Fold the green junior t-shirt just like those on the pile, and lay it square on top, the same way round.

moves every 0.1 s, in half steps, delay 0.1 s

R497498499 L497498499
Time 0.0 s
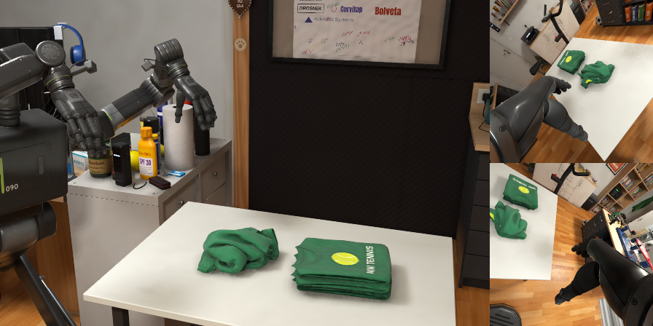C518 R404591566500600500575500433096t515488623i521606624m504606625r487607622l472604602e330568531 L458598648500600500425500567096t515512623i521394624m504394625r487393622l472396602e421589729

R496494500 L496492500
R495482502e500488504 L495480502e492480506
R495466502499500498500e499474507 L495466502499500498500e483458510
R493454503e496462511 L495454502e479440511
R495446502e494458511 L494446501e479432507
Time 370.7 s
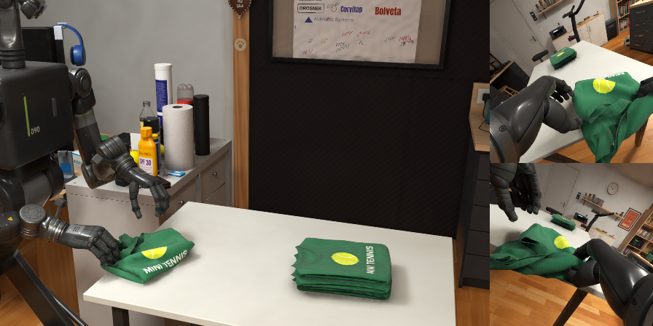C518 R410672579554583513582450472004t517542622i520562626m504561626r487554622l472555609e301638531 L430656611515594469410526534050t515485624i521421625m504421625r487421621l472419610e373655698

L503526497507506497500i500501500m500501500
L503526497507508497500
L503528497
L503528497502504499500
L504528498
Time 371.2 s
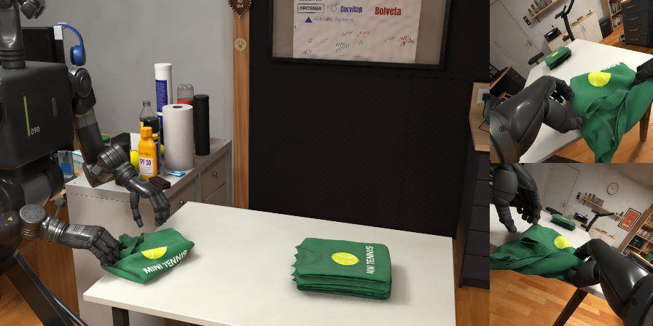C518 R410672579554583513582450472004t517542622i520562626m504561626r487554622l472555609e301638531 L430662610516595473412526540049t515485624i521422625m504422625r487421621l472419610e373655700

L504524498500500500500
L503524501
L502520499e499498507
L503514501
hold
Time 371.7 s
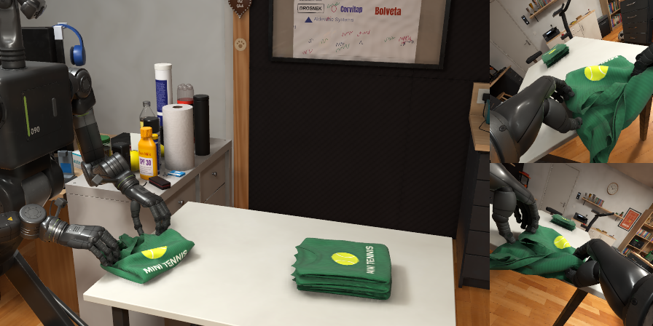C518 R410672579554583513582450472004t517542622i520562626m504561626r487554622l472555609e301638531 L430669610516595473412526541049t515485624i521422625m504422625r487421621l472419610e372654702

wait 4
L502498499
hold
hold
hold
L503500501499500498500t500498500r500504500l500504500
L501502502498500495500t500493500i499504500m500502500r500506500l500506500
L500502500497498493500t500496500i500504500m500504500r500503500l500503500
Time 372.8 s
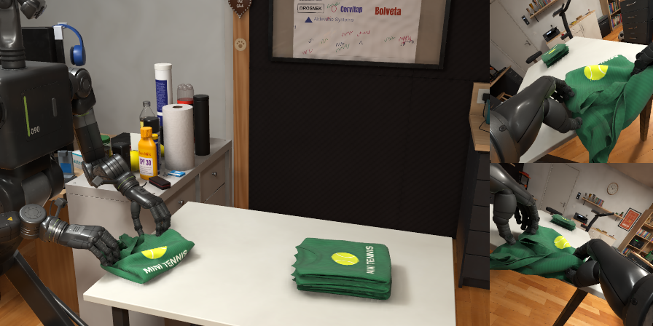C518 R410672579554583513582450472004t517542622i520562626m504561626r487554622l472555609e301638531 L431669610516595473413527541048t515485624i521422625m504422625r487422621l472420610e372654702

L500502500497498493500t500493499i500504500m500502500r500503500l500503500
L502502499498498495500t500499500i500501500m500502500l500501500
L502504499498500495500t500497500i500504500m500505500r500504500l500504500
L502502499497500493500i500504500
L503502501497498493500t500496500i500504500m500505500r500504500l500504500
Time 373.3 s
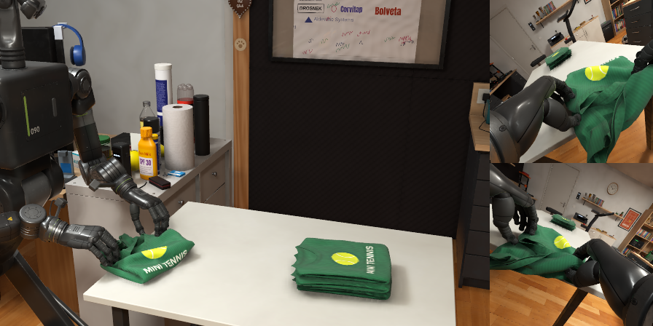C518 R410672579554583513582450472004t517542622i520562626m504561626r487554622l472555609e301638531 L431670610523593471414534539035t515478624i521428625m504428625r487429621l472426610e368654704

L500504500498498495500t500498500i500501500m500501500r500504500l501505500
L500504500498498495500t501487497i500507499m500503499r500504500
L502502499497500493500t502476493i499513497m500507498r500503500l500504500
L503502501495498493500t503472490i499515496m500509498r500502500
L503502501495498493500i500512496m500508498r500503500l500504500
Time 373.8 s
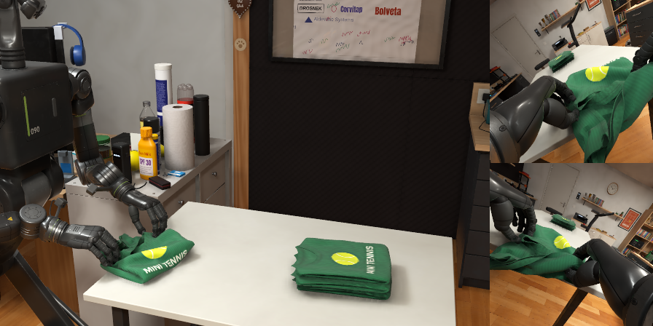C518 R410672579554583513582450472004t517542622i520562626m504561626r487554622l472555609e301638531 L431671609529590469416540537006t517458620i520440623m504435624r487435621l472433610e364654704

L502502499497498493500t501489496i500509498m500506499r500505500l500504500
L502502499498500495500i500510497m500504499r500505500l500504500
L502502499498500495500t501489496i499511497m500504500r500504500l500504500
L502502499497498493500t501488495i499512496m500504500r500504500l500504500
L500502500497498493500t501487494i499513496m500504499l500504500
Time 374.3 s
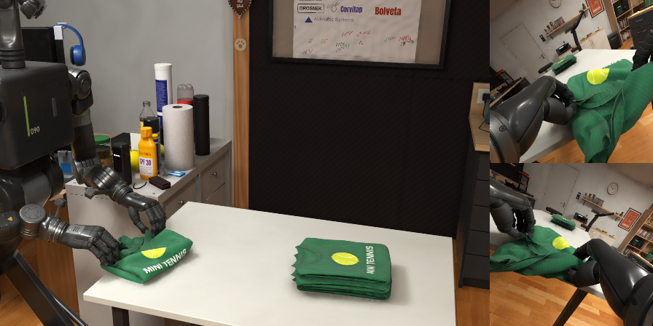C518 R410672579554583513582450472004t517542622i520562626m504561626r487554622l472555609e301638531 L431671609534588467418545535000t517453619i521440624m504442623r487440621l472438610e361654705

L496502502497498493500t502486493i500514495m500504498r500503500
L496502502498498495500t502485493i500515495m501505499l500502500
L496502502498498495500r500502500
L496504502498500495500t501484492i499516494l500502500
L498502501498500496500t501483492i499517494m500506498r500502500
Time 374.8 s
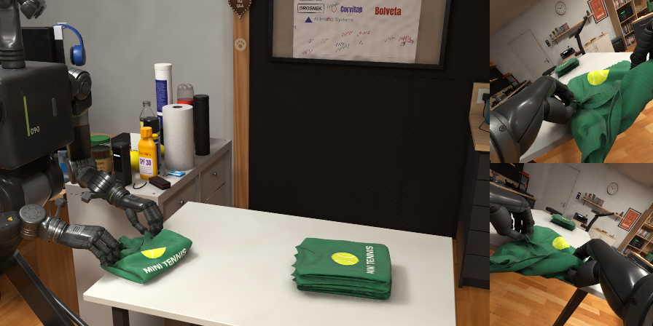C518 R410672579554583513582450472004t517542622i520562626m504561626r487554622l472555609e301638531 L430672609541584465421552532000t517453620i521441625m505444624r487445622l472443610e355654704

hold
Lr500502500l501501500
Lt502481491i499518493m500506497l500502500
Lr500502500
Lm500506497
hold
Lt501481490m501506497l501501500
hold
L503496501
